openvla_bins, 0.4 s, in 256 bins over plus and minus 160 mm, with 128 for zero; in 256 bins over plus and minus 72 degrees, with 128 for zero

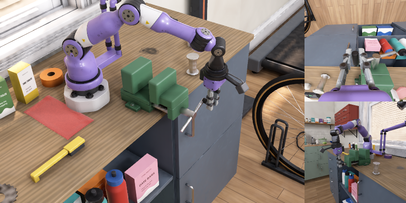R 182 5 1230, 2 72 69, -63 55 -55, 15. Camera 1697, -6 -79 -61

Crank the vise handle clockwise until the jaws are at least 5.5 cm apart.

124 121 117 128 129 127 30
